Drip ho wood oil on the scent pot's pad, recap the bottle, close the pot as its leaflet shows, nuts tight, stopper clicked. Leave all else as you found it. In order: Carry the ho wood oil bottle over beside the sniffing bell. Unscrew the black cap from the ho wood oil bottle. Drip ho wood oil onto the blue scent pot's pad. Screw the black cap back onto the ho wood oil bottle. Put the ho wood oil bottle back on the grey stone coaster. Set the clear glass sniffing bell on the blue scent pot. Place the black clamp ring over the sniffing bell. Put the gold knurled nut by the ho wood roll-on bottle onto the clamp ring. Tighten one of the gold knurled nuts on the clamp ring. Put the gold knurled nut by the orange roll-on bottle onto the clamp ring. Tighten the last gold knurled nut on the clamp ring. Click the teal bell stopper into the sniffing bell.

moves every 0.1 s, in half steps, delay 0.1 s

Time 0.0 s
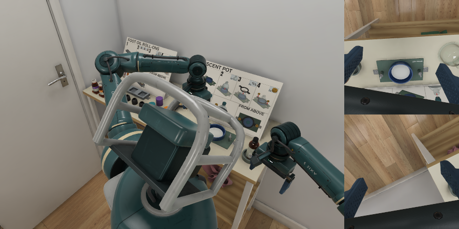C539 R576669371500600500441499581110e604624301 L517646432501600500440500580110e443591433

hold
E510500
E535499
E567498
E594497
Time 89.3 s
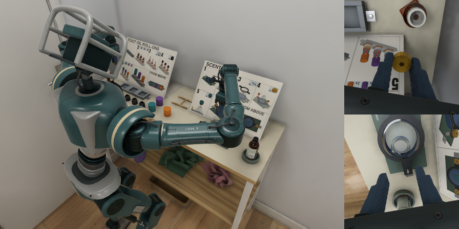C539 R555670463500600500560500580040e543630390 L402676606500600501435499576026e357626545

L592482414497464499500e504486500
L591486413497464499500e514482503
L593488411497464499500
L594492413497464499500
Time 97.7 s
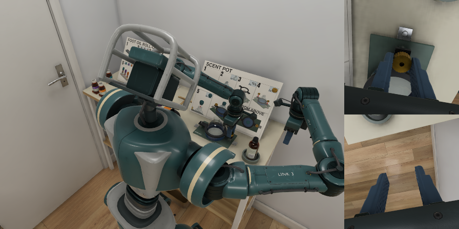C539 R613670419500600500560500580040e602630346 L566698454501600500432501426026e498621480

L500508500502606499500e498510504
L500508500502608499500e496512505
L498506501501606497500e495514508
L498506501501606497500
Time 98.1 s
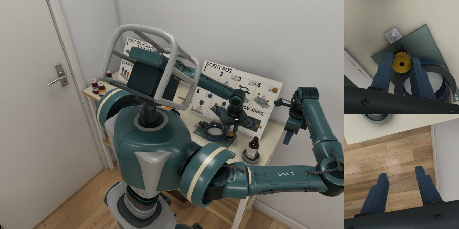C539 R613670419500600500560500580040e602630346 L566698454501600500400501497026e498623481

L498506501502608499500
L498506501502608499500e498510504
L498506501500608500500
L498506501500608500500
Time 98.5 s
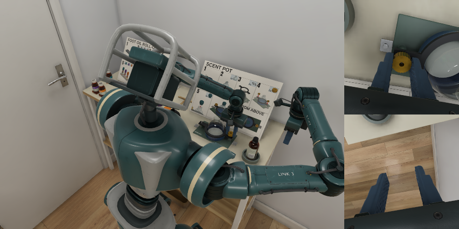C539 R614670419500600500560500580040e602630346 L566698454501600500430500571026e497626482

L498506501502608499500e499512503
L497506502502608499500
L497506502500608500500e499510503
L497506502500606500500
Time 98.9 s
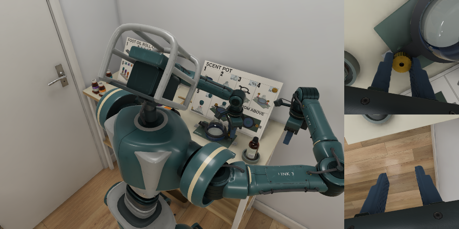C539 R614670419500600500560500580040e602630346 L567698454501600500504500600025e497629483

L497506502502606499500e498504501
L497506502502608499500
L497506502502608499500
L498506504502608499500e498504501
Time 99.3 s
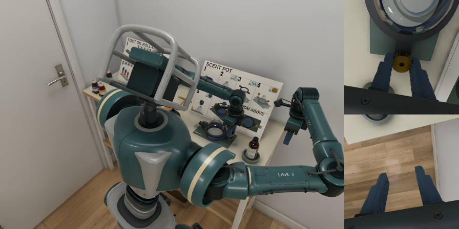C539 R614670419500600500560500580040e602630346 L567698454501600499575500566025e497630483

L498504504502606499500
L498504504503608498500
L498504504503608498500e499508503
L498504504501608497500
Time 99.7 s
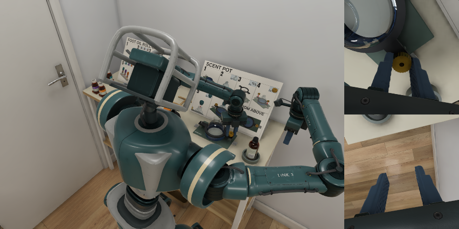C539 R614670419500600500560500580040e602631346 L566698454500600500599500490025e497632483

L498504504501608497500e499506503
L498504504501608497500
L498504504501606497500e498504504
Re500504500 L499504503501608497500
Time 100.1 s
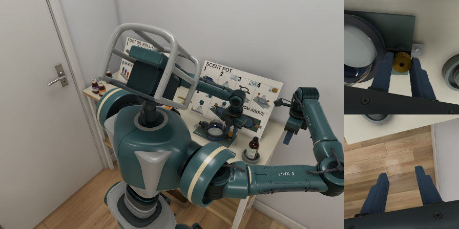C539 R614670419500600500560500580040e602630346 L566698454500600500561500420025e497633483

L499504503501606497500e495502503
L499504503501600497500
L499504503500562500500
hold
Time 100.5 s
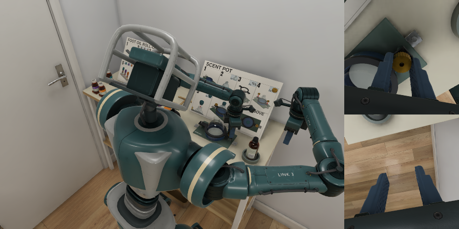C539 R614670419500600500560500580040e602631346 L566698454501600500491500400025e496633483

L499504503500504500500
hold
L500500500500500500500
hold
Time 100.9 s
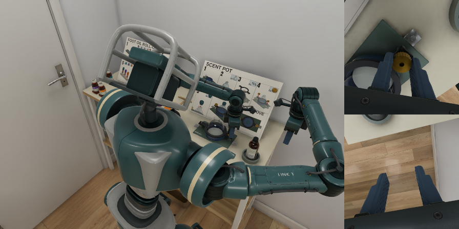C539 R614670419500600500560500580040e602631346 L566698454501600500487500401025e496633483

hold
hold
L500500500500500500510
L500500500500500500508
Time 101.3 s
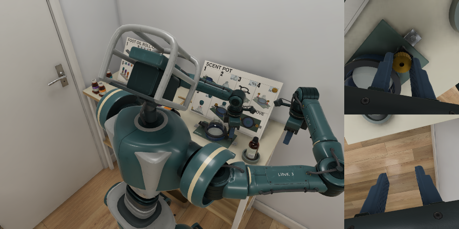C539 R614670419500600500560500580040e602631346 L566698454501600500487500401026e496633483

hold
hold
L500500500500496500500
L499502503500460500500
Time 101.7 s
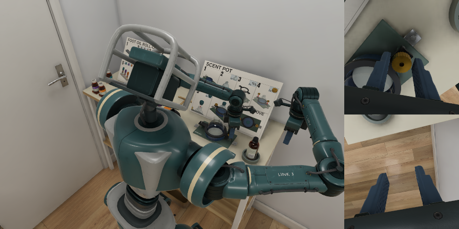C539 R614670419500600500560500580040e602631346 L566698454501600500487500401033e496633483

L499504503500416500500
L498502501498392501500e498494501
L500500500499386503500
L500498500499386503500
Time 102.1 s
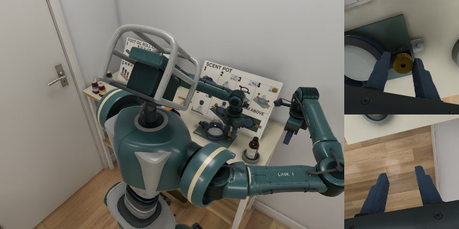C539 R614670419500600500560500580040e602631346 L566699454501600500549499413033e496633484

L499500498498388501500e500494500
L500500500498388501500
L500500500498386501500
L500500500499386503500e501490497
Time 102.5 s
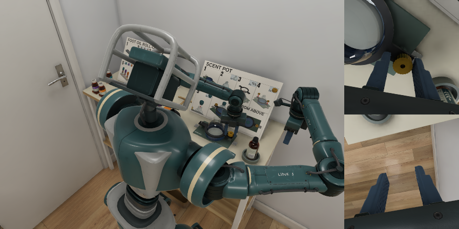C539 R614670419500600500560500580040e602631346 L566699454501600500598499481033e496632484

L500500500499388503500
L502498499498388501500
L500500500498386501500
L498500501499386503500e502492499
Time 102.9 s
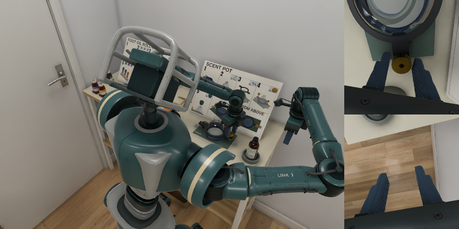C539 R614670419500600500560500580040e602631346 L566699454501600500578500563033e496631483

L500500500499386503500
L500500500500388500500e503490498
L500502500498386501500
L501498502498386501500e501486497
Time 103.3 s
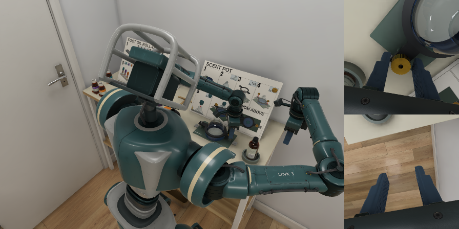C539 R614670419500600500560500580040e602630346 L566699454501600500502500600033e497629483

L500500500499386503500
L500498500499386503500
L500500500498388501500e501488497
L500500500498388501500
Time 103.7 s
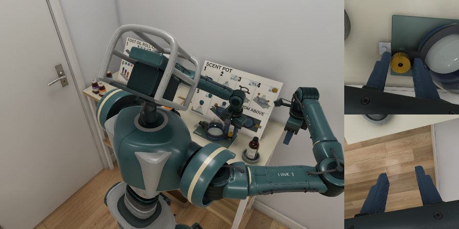C539 R614670419500600500560500580040e602631346 L566699454500600500425500566033e497628482

L502498499498386501500
L500500500498386501500
L500500500500386500500e502486496
L500500500499386503500
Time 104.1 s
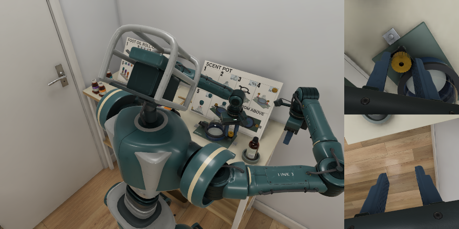C539 R614670419500600500560500580040e602631346 L566699454501600500401501485033e497626482

L499498498498390501483e501482494
L500500500500426500500
L500500500500470500500
hold
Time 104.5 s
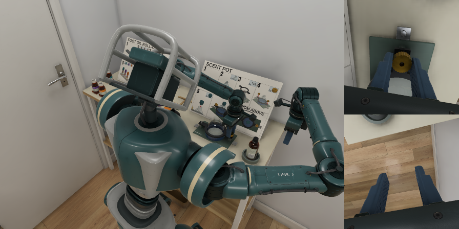C539 R614670419500600500560500580040e602631346 L566699454501600500431501427026e498622481

L500500500500504500500
L500500500500540500500
L500500500500586500500
L500500500502608499500e498510504
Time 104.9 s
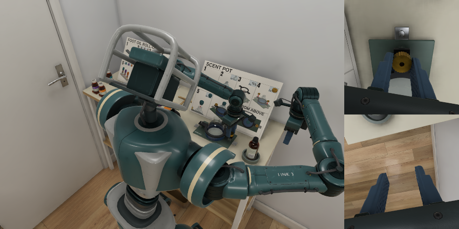C539 R614670419500600500560500580040e602631346 L566699454501600500417501444026e498623481

L500500500502614499500
L500500500501614497500
L500500500501614497500e498508504
L497500499501614497500
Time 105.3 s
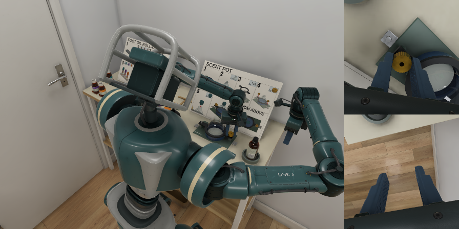C539 R614670419500600500560500580040e602631346 L566699454500600500404500527026e497626482

L497500499501614497500
L497500499501614497500e496508505
L496500500501614497500
L496500500501614497500e496506505
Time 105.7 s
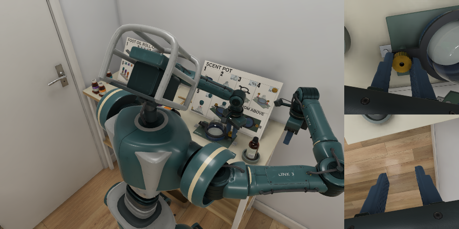C539 R614670419500600500560500580040e602630346 L567699454501600500459500591026e497628482

L496500500500614500500
L495500503500614500500e501508502
L495502503502614499500
L495502503502614499500e495502503
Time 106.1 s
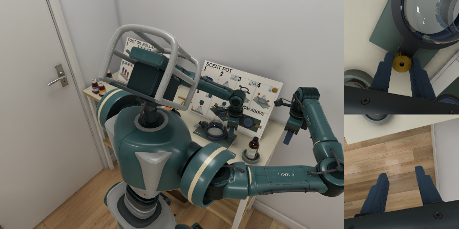C539 R614670419500600500560500580040e602631346 L567699454501600500534500594026e497630483

L495502503502614499500
L496502505503614498500
L496502505503614498500e501504502
L496502505503614498500
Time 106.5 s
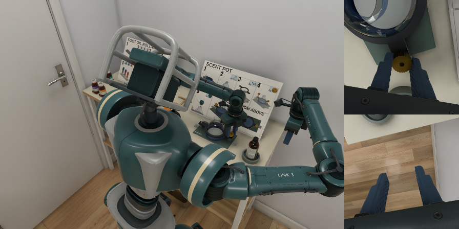C539 R614670419500600500560500580040e602631346 L567699454501600499597500523026e496632483

L496502505503614498500
L499502506503614498500e498504501
L499502506501614497500
L499502506501614497500e493500504
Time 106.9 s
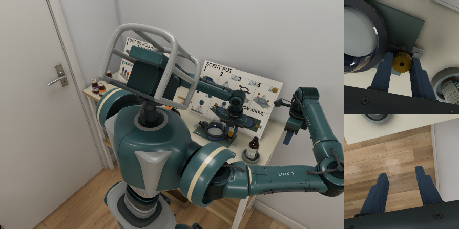C539 R614671419500600500560500580040e602630346 L566699454500600500580500440026e497633483

L499502506501612497500
L500502504501614497500
L499502503501610497500e493502504
L499502503501576497500
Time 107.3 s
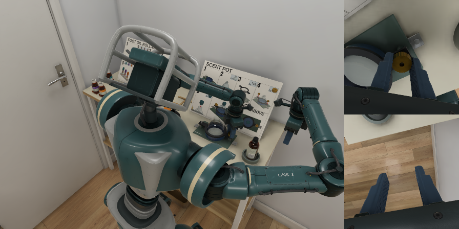C539 R614670419500600500560500580040e602631346 L566699454500600500506500400026e497634483

L499502503499528498500
hold
hold
L499500503500500500510
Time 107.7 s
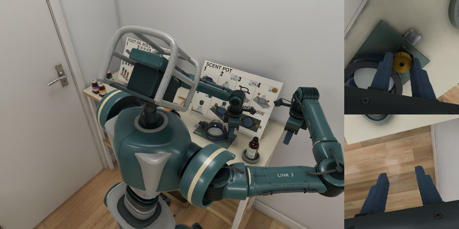C539 R614670419500600500560500580040e602631346 L566699454500600500483500402026e496634483

L499500503500500500507
hold
hold
L502502499500496500500
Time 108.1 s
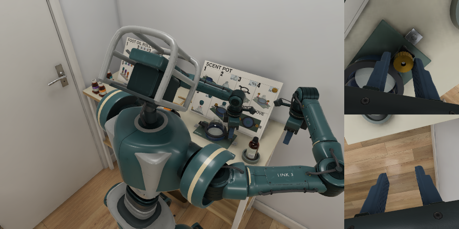C539 R613670419500600500560500580040e602631346 L566699454500600500482500402033e496634484

L502502499500460500500
L500500500500414500500
L500498500498392501500e500492500
L500500500498386501500
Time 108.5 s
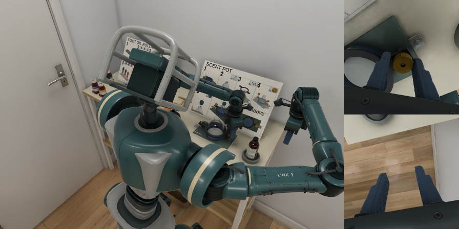C539 R614670419500600500560500580040e602631346 L566699454501600500526500403033e496634484

L500500500498386501500
L499502498499386503500e501492497
Re500502500 L500500500499386503500
L500498500500388500500
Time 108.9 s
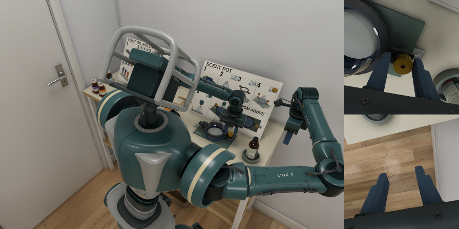C539 R614671419500600500560500580040e602631346 L566699454500600500591500459033e496633483

L500498500500388500500
L498502501499386503500
L500500500499384503500
L499500498498386501500
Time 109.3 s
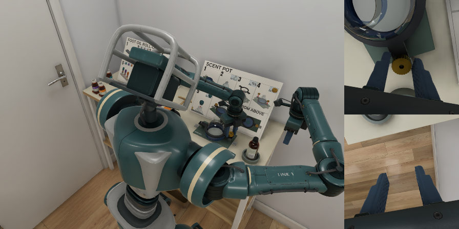C539 R614670419500600500560500580040e602631346 L566699454501600500590499543033e496631483

L500500500498386501500e502494499
L501500502498384501500
L502500499498384501500e499488498
L500500500498386501500
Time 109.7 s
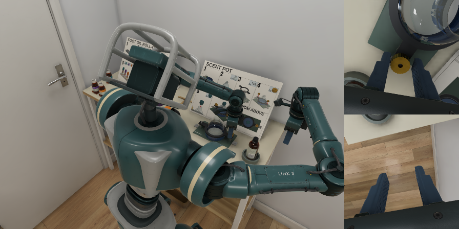C539 R614670419500600500560500580040e602630346 L566699454501600500524500597033e497630483

L500498500498388501500
L500500500498386501500e499488498
L500500500499386503500
L502498499499386503500
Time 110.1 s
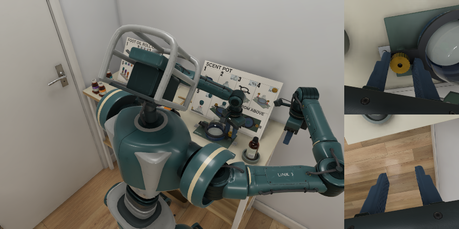C539 R613670419500600500560500580040e602631346 L566699454501600500441501581033e497628483

L500500500498386501500e502492499
L500500500498386501500
L500500500498384501500e502486496
L500500500498384501500
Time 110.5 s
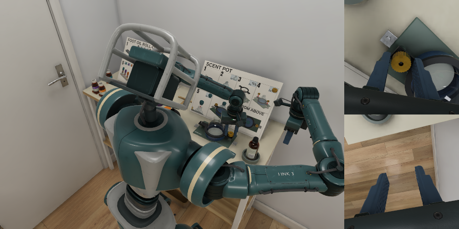C539 R613670419500600500560500580040e602630346 L566699454500600500400501507033e497626482

L500498500500386500500
L500500500499388503484e503486493
L500500500498426501500
L502500499500472500500
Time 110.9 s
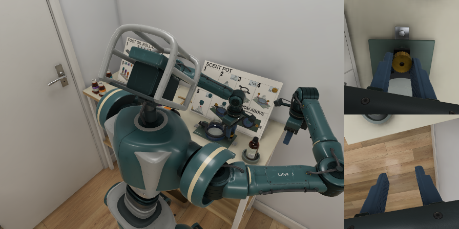C539 R613670419500600500560500580040e602631346 L566699454500600500428500431026e498623481

hold
L500500500500504500500
L500500500500540500500
L500500500502586499500
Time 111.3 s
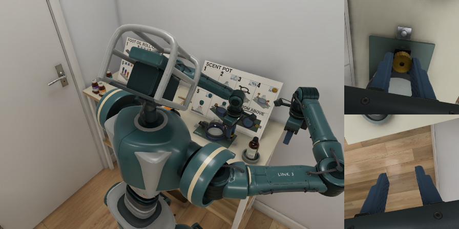C539 R614670419500600500560500580040e602631346 L566699454500600500428500430026e498623481

L500500500501608497500e496508505
L500500500501612497500
L500500500502614499500
L499500498502616499500e499512503
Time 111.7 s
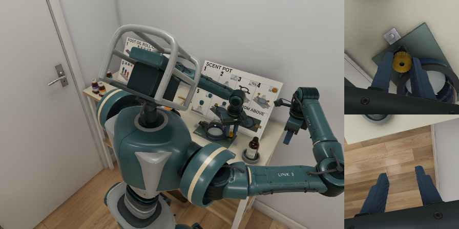C539 R614670419500600500560500580040e602631346 L566699454500600500400500505026e497625482

L497500499501614497500
L497500499501614497500e496508505
L497500499501614497500
L496500500501614497500e496506505
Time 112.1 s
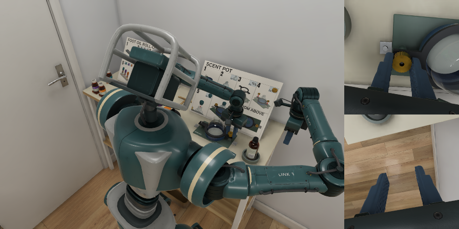C539 R614670419500600500560500580040e602631346 L567699454500600500440500580026e497628482

L496500500501614497500
L496500500500616500500e497504502
L494500502500614500500
L495500503502614499500
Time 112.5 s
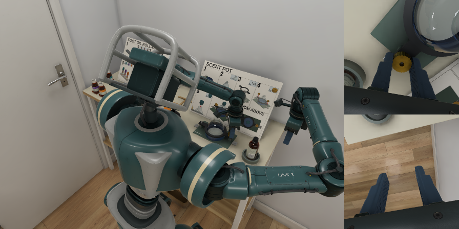C539 R614670419500600500560500580040e602631346 L567699454501600500524500597026e497630483

L495500503502612499500e499506503
L495502503503614501500
L496502505503616501500
L496500505502614499500e497500502
